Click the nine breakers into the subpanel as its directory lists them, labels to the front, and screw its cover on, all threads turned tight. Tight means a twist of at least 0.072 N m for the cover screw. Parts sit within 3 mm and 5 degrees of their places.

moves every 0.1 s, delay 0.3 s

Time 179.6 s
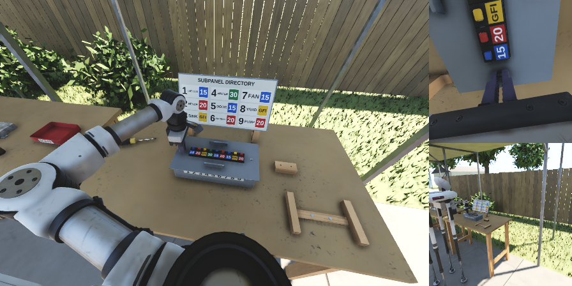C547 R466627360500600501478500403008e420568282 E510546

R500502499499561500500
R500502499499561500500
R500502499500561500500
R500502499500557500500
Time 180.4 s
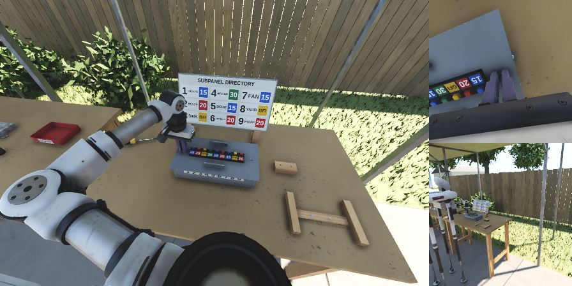C547 R466627360500600501406500535008e420573282 E510546

R499502499500501500510
R499502499500501500507
hold
hold
hold
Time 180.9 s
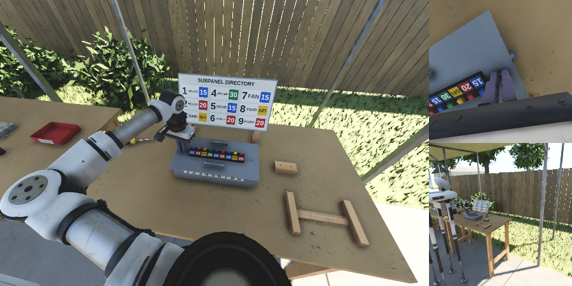C547 R466627360501600500408500540008e420574282 E510546

R500500500
R500500500500496501500
R500500500500475500500
R501500500500453500500
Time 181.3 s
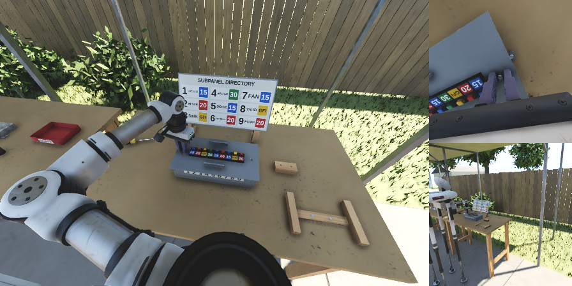C547 R466627360501600500409500540015e420574282 E510546

R500500500499441500500
R500500500499438500500
R500500500500438500500
R500500500500438500500e500497499
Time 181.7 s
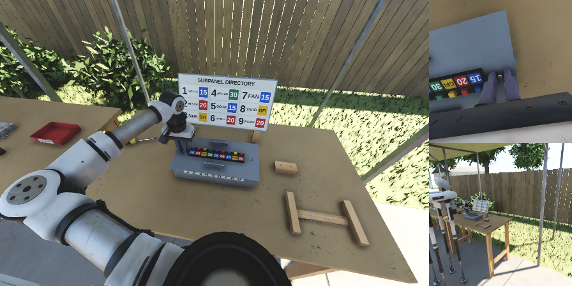C547 R466627360500600500400500507015e420573282 E510546

R500500500500438500500
R500500500500439500500
R500499500500439500500
R500500500500438500500
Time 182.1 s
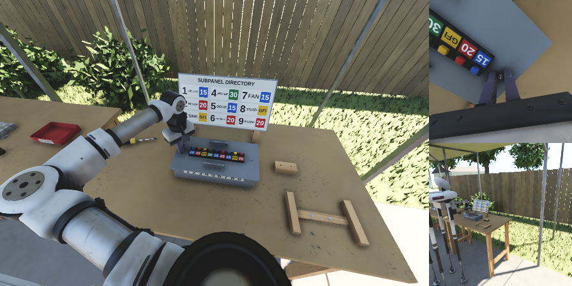C547 R466627360500600500433500426015e420570282 E510546

R500500500500438500500
R500500500500439500500e500496499
R500500500500439500500
R500500500500438500500
